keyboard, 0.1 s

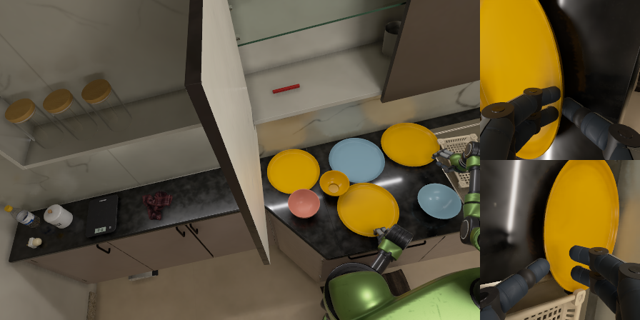R 688 1403 809, -35 69 63, -33 -72 61, 20, tips 0 -19 145, 12 18 146, -12 18 146. L 360 1453 483, -10 78 62, 12 62 -77, 0, tips 0 8 145, 12 -8 147, -12 -8 147. Base. Camera 1474, -15 83 54, 98 18 0

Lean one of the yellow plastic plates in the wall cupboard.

R> x1 L> d3 r5 s2 i2
